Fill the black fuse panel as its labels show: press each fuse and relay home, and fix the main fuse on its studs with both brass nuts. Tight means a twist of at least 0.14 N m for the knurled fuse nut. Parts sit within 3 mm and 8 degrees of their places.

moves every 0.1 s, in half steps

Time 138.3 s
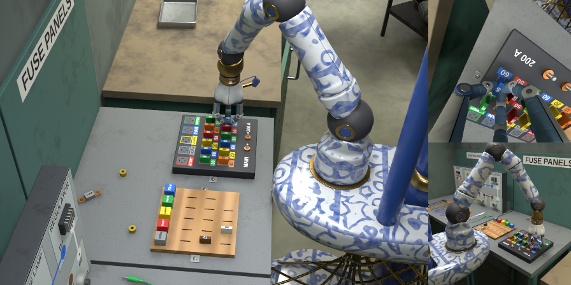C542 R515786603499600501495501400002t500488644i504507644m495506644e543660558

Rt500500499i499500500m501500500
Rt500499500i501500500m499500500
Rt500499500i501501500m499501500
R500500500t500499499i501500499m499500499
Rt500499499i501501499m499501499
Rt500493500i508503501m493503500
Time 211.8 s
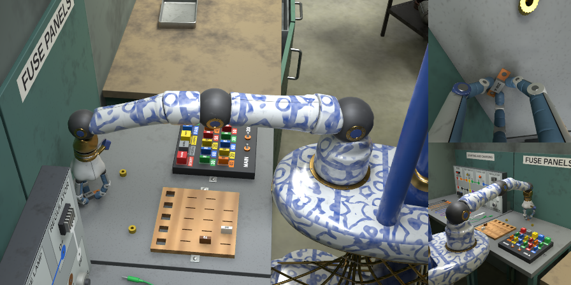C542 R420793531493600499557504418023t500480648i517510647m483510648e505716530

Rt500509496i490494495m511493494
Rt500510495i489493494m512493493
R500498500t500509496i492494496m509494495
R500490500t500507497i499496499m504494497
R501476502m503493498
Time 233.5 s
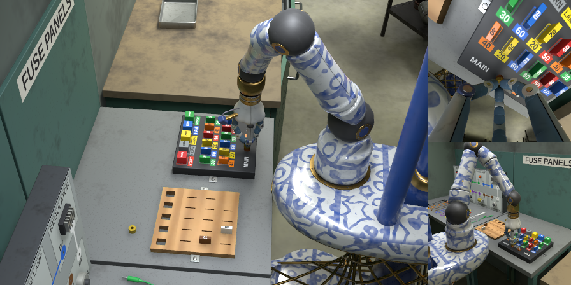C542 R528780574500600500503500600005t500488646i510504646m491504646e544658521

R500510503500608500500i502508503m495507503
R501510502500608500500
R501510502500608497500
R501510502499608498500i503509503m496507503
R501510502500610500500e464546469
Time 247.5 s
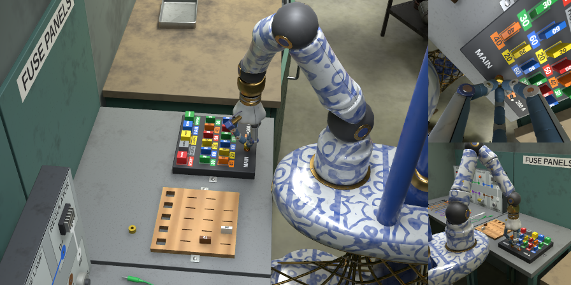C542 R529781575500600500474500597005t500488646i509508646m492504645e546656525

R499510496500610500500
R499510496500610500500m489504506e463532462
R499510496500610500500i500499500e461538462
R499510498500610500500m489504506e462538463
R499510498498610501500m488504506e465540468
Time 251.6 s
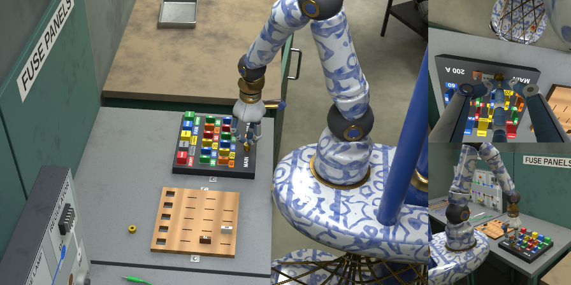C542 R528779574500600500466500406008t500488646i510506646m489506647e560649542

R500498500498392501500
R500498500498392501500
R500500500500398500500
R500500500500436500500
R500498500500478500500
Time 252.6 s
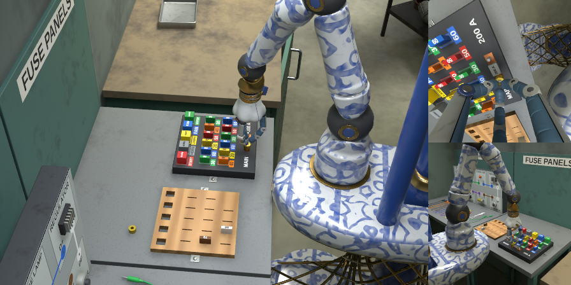C542 R528779574500600500552500414008t500488646i510506646m489506647e563648545

R501518502
R500518500
R499514498500508500500
R500508500500544500500
R500508500500584500500
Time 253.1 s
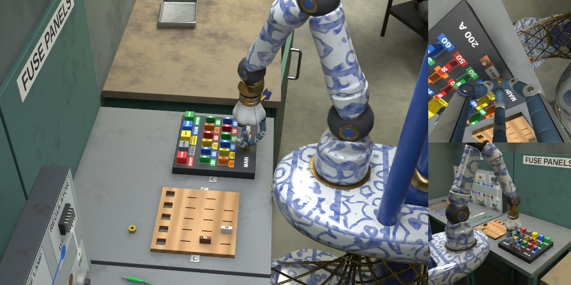C542 R528782574500600500533500406007t500488646i510505646m490506646e560649546

R500508500500604500500i500501501
R500508500502608499500t500500501
R500508500502610499500m500500501
R500508500500610500500
R500508500500610500500i500502501
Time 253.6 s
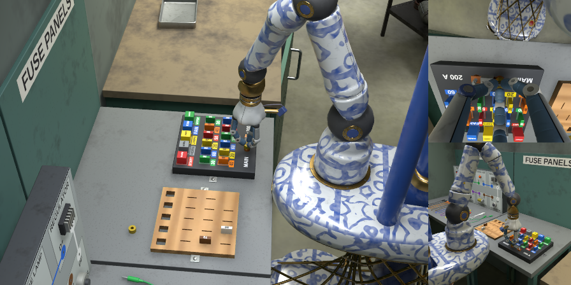C542 R528782574499600500439499421007t500489647i511505646m490506646e557650542

R500508500500608497500
R500508500500608497500m499500501e474510474
R500508500500608500500i499503502e474512474
R500508500500608500500
R500508500499608498500m499500501
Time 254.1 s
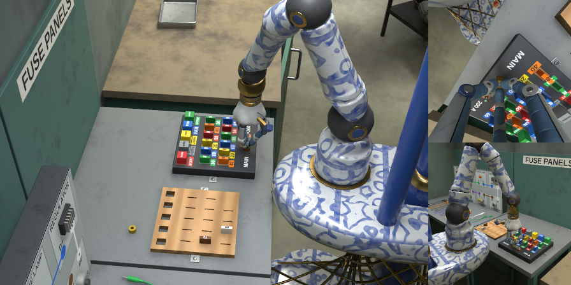C542 R528782574499600500400499506007t500488647i510505647m490506646e553651536

R500508500500610497500t500500499m499500501
R500510500502610499500i500504501e470516468
R500510500502610499500e468518466
R502510499500608500500e466522466
R502508499500608500500i500505501m499501501e464524464
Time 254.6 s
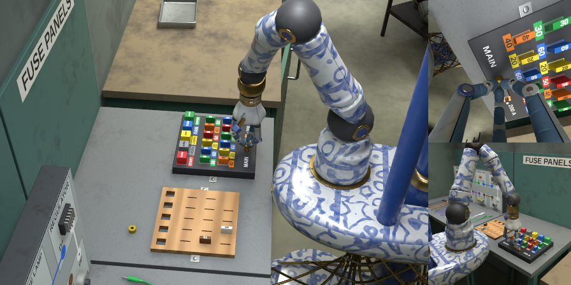C542 R528782574499600500451499587006t500488646i510504646m490505646e547655528

R502508499499608498500e464526464
R500508500499610498500
R500508500499610498500i500505502
R500508500502608499500t500500501i500506502
R500508500502608499500
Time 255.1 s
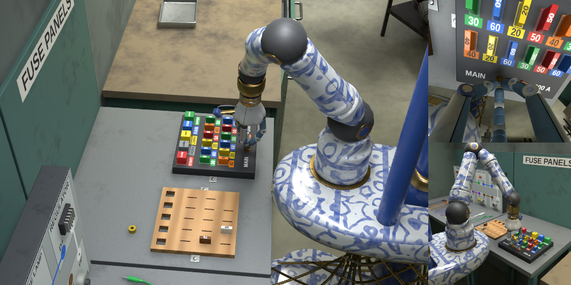C542 R528782574500600500546500589006t500489646i510505646m490505646e540661518

R500508500500608500500m499502502e462540463
R500510500500608500500e463544465
R500510500500610500500t500499500e467544467
R500510500500610500500m499502501e469542470
R500510500500608500500e469542473
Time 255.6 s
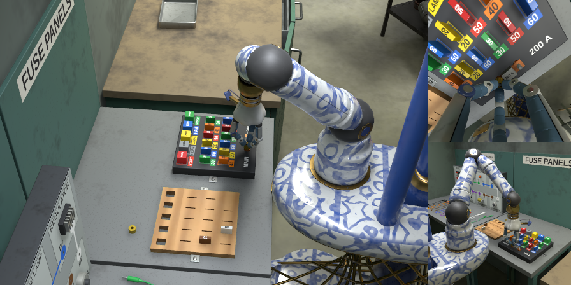C542 R529782574500600500599500511007t500489646i510507647m490506646e532671508

R500510500500608500500e471542476
R500510500500610500500t500499501e475542479
R500508500500600500500i501502501e479538481
R500508500500562500500
R500508500500526500500t500498501
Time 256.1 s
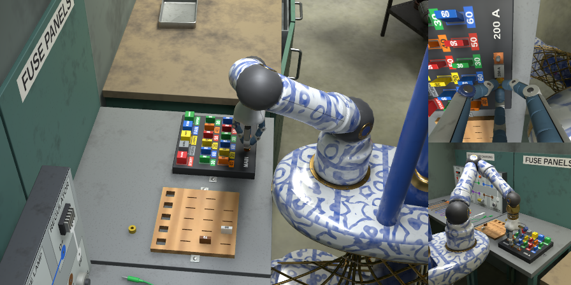C542 R528782574499600500579501438007t500489646i510508647m490506646e527680503

Ri501501501
Ri502501501
Ri502500501
R500500500
R500492500499492498500m498501502
R500490500500454500500i501499500
R500494500500414500500t500500499i499499499m500499500
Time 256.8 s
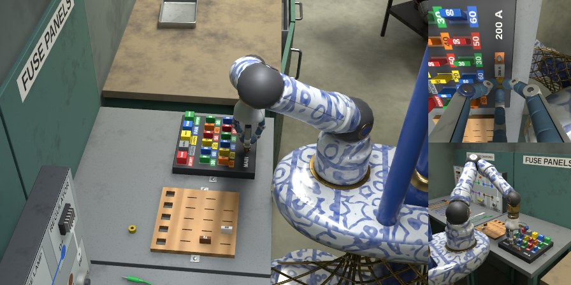C542 R528781574500600500586500449011t500487647i511507648m488507648e529678503

R500498500500394500500i499499499m502499499
R500498500500390500500t500501499i499499499e525462524
R500498500500390500500t500501500m501499499
R500498500500388500500
R500498500498390501500
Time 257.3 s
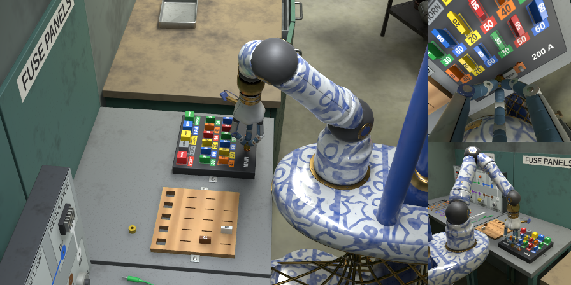C542 R528780574500600500589500545007t500488646i510506646m490506647e536667511

R500498500498388501500e531462537
R500500500500390500500
R500500500500390500500
R500498500500388500500
R500498500498388501500
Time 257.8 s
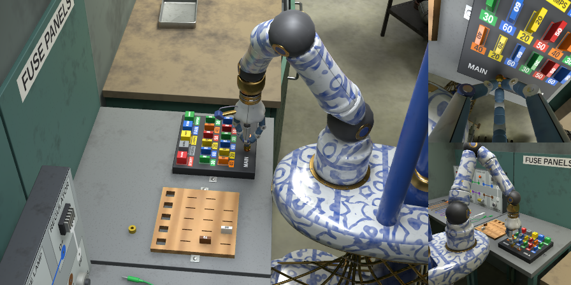C542 R529780574500600500507500600007t500488646i510506646m490506647e545657521

R500498500498390501500e528476539
R500498503500390500500
R500498500500388500500
R500498500500388500500
R500498500500390500500
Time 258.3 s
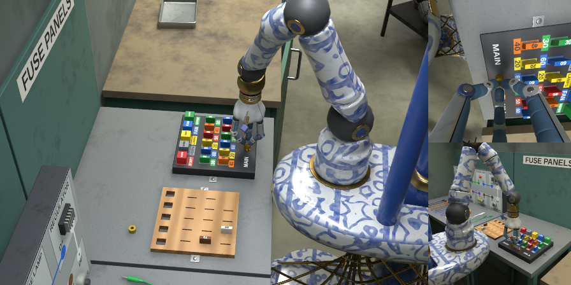C542 R529779574500600500418500557007t500488646i510506646m490506647e553652532

R500500500498390501500e519492526
R500500500498390501500
R500498500500390500500
R500498500500390500500
R500500500500390500500
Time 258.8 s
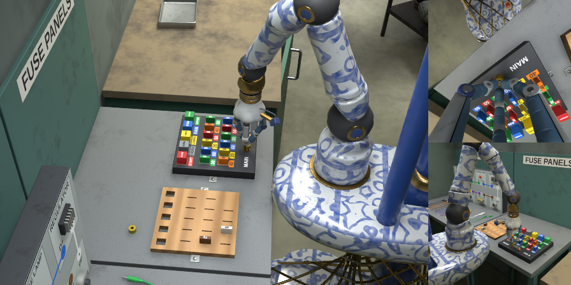C542 R529779574500600500408500460007t500488646i510506646m490506647e558649538

R500498500500390500500
R500498500500390500500
R500498500500388500500
R500500500500388500500e507498510
R500500500498390501500
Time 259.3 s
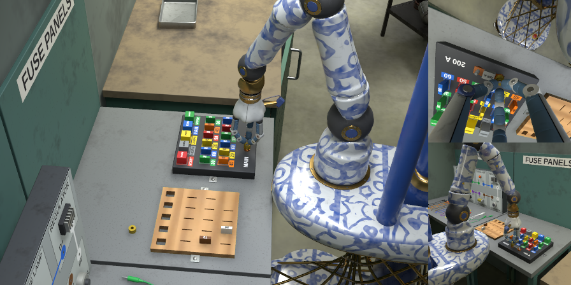C542 R528779574500600500487500401007t500488646i510506646m490506647e561649543

R500498500498398501500
R501498502500436500500
R500500500500476500500
hold
hold
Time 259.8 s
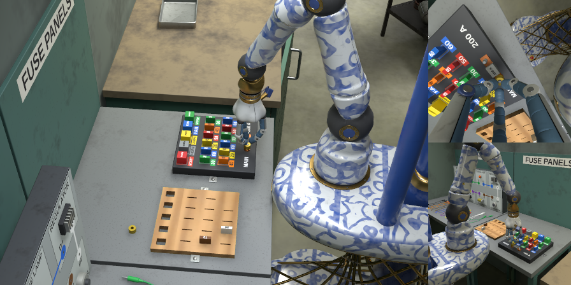C542 R528779574500600500536500407007t500488646i510506646m490506647e562648545

R501508502
R500518500
R500520500
R500514500500508500500
R502508499500542500500
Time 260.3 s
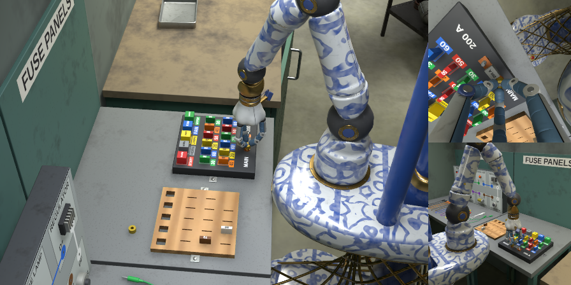C542 R528782574500600500533500406007t500488646i510506646m490505646e559649546

R500508500502580499500
R500508500502598499500e479506481
R500508500500604500500
R500508500500604500500i499502501
R500508500500604497500
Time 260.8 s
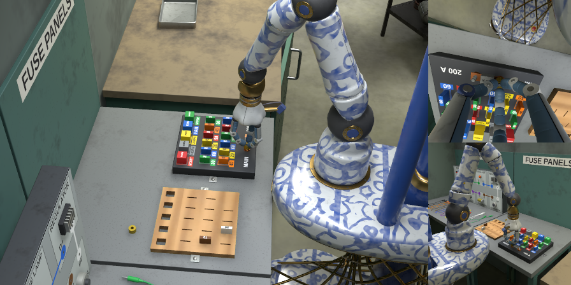C542 R528782574499600500452499412007t500488646i511504646m491506646e557650542

R500508500500604497500m499500501
R500508500500604500500i498504501e477510477
R500508500500606500500i497505501m497498501
R500508500502604499500
R500508500500604497500i497507502m497496502
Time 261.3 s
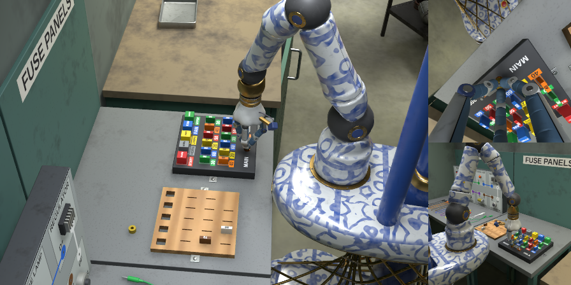C542 R528782574499600500401499487007t500489646i511502646m491508646e553652536

R501508502500604500500
R501508502500604500500t500499501i497508502m496495502e472516471
R501508502502606499500i497509501
R501508502500604497500i497510501
R503508500499604498500i498509501m495494501
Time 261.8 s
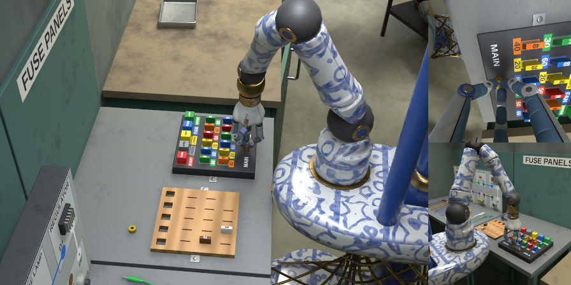C542 R528782574499600500432499573007t500488647i509504646m493509647e547655528

R503510500499604498500i498509501m494493501e464526467
R502508499500598500500t500498500i501506501m492495501e466528463
R499502496500562500500t500491500i507508500m486498501e481516474
R497498500t500488500i508502499m487502499
R498498501500506500500t500488500i508496499m496506499
